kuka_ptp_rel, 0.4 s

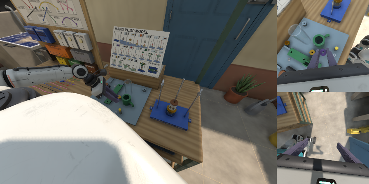R joints 147 73 -113 109 -64 115 -142, 337 -381 367, 0 0 -100, 0 -100 0, 128. L joints 97 119 -115 123 94 -50 -35, 315 441 80, 42 -27 -87, -54 -84 0, 29. Torso joints 360. Base. Head 45 46. Camera 127 57 551, 50 49 -71, 70 -71 0

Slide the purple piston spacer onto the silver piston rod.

R: PTP_REL {A1 -0.11, A2 0.26, A3 -0.10, A4 0.34, A5 -0.18, A6 -0.20, A7 0.04}
L: PTP_REL {A1 3.22, A2 -9.29, A3 10.39, A4 4.96, A5 -3.45, A6 -8.71, A7 22.49}
L: GRIP(0.0)
SET_torso({t1 2.2})
